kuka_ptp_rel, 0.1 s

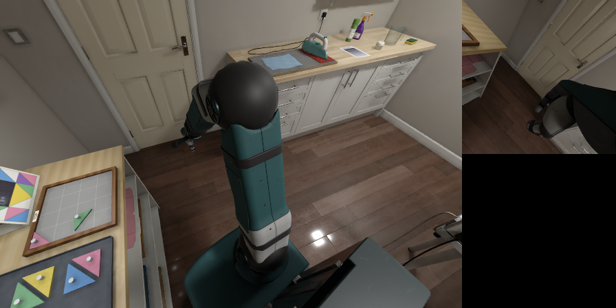R joints 6 15 124 4 1, 558 -34 174, 0 1 -100, 99 -11 0, 11, tips 15 28 124, 15 65 125, 6 43 74. Torso joints 641. Base. Camera 3 129 769, 54 -37 -76, -56 -83 0

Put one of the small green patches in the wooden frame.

PTP_REL {A1 -0.04, A2 0.13, A3 -0.12, A4 0.03, A5 0.02}
SET_base({forward 15.5, left 0.4, turn_left 3.41})
